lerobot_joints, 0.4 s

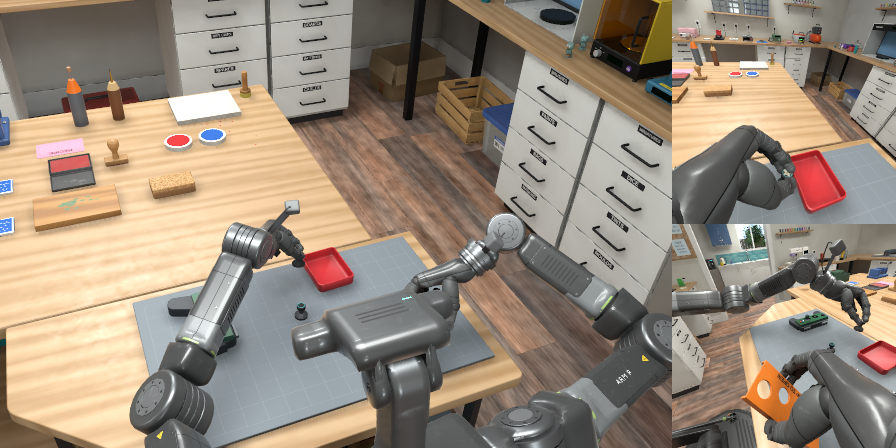R joints 65 83 -41 109 137 -78 -3, 354 -270 1001, -47 47 -74, 71 70 0, 53, tips 16 13 124, 24 81 126, 7 81 126, -10 43 55, -22 42 51. L joints 87 -5 -55 54 53 -59 61, 668 -172 976, -4 -64 -77, -100 6 0, 6, tips 16 -36 124, 23 -53 124, 7 -62 126, -10 -43 56, -22 -41 51. Torso joints 197. Base. Camera -254 264 1841, 69 -39 -61, -47 -88 3
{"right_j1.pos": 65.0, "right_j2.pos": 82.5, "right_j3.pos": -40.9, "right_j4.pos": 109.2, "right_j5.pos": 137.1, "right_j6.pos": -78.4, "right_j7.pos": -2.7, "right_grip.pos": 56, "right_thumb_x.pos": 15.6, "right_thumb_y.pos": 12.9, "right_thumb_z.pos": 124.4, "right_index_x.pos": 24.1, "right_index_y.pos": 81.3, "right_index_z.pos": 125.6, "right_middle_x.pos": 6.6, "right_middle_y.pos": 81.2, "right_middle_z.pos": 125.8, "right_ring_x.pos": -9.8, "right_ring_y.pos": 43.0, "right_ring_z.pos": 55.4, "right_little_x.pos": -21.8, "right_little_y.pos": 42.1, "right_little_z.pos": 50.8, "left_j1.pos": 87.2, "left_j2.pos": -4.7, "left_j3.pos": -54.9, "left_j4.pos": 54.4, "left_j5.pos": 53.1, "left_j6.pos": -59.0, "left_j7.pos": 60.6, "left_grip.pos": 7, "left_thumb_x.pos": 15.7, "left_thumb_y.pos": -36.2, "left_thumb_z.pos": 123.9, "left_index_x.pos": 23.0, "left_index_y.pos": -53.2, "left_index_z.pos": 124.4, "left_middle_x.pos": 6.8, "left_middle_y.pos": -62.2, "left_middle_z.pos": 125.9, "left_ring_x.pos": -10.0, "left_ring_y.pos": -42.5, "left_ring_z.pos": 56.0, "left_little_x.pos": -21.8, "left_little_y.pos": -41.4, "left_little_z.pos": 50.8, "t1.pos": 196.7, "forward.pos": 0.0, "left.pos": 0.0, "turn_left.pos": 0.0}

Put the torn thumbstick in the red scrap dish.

{"right_j1.pos": 64.8, "right_j2.pos": 82.3, "right_j3.pos": -41.0, "right_j4.pos": 109.3, "right_j5.pos": 136.9, "right_j6.pos": -78.2, "right_j7.pos": -2.7, "right_grip.pos": 40, "right_thumb_x.pos": 16.6, "right_thumb_y.pos": 27.0, "right_thumb_z.pos": 123.1, "right_index_x.pos": 23.2, "right_index_y.pos": 74.7, "right_index_z.pos": 125.2, "right_middle_x.pos": 6.6, "right_middle_y.pos": 73.8, "right_middle_z.pos": 124.6, "right_ring_x.pos": -10.0, "right_ring_y.pos": 42.9, "right_ring_z.pos": 55.0, "right_little_x.pos": -21.3, "right_little_y.pos": 42.1, "right_little_z.pos": 51.1, "left_j1.pos": 92.5, "left_j2.pos": -12.8, "left_j3.pos": -72.5, "left_j4.pos": 44.4, "left_j5.pos": 53.0, "left_j6.pos": -49.4, "left_j7.pos": 79.0, "left_grip.pos": 0, "left_thumb_x.pos": 14.8, "left_thumb_y.pos": -50.2, "left_thumb_z.pos": 118.9, "left_index_x.pos": 22.8, "left_index_y.pos": -50.9, "left_index_z.pos": 123.9, "left_middle_x.pos": 6.1, "left_middle_y.pos": -50.8, "left_middle_z.pos": 120.5, "left_ring_x.pos": -10.1, "left_ring_y.pos": -42.7, "left_ring_z.pos": 55.9, "left_little_x.pos": -21.3, "left_little_y.pos": -41.2, "left_little_z.pos": 50.9, "t1.pos": 198.3, "forward.pos": 0.0, "left.pos": 0.0, "turn_left.pos": 0.0}
